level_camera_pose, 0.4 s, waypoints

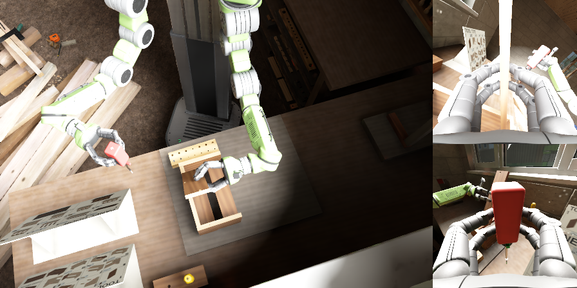R -350 1039 397, 85 15 -50, -50 -1 -86, 35, tips 18 -22 144, 18 29 147, -18 29 147, -18 -21 144. L -83 1097 322, -95 0 -31, -26 -53 81, 6, tips 18 10 147, 18 -12 147, -18 -12 146, -18 11 146. Base. Camera 2208, -2 92 38, 100 2 0
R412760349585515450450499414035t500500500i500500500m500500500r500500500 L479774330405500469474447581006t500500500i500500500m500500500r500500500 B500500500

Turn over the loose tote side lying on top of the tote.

R436754336590515459459499409020t500537478i501445467m501445467r501548465 L480790330405499469491405531000t500486494i500520491m500520491r500481491
